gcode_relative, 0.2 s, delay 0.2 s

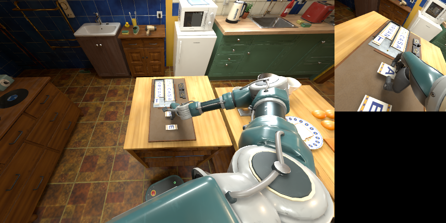R 499 -210 27, 8 24 -97, 95 -33 -1, 18, tips 17 24 107, 17 69 108, 6 44 65, -10 43 58, -22 41 52. Base. Head -22 56. Camera 119 -32 683, 52 -21 -83, -38 -93 0

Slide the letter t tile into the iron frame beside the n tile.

G91 G1 X-0.4 Y0.0 Z-8.8 A0.0 B0.0 C0.0 S2.8
M100 (ring) 0.2 -1.0 1.9
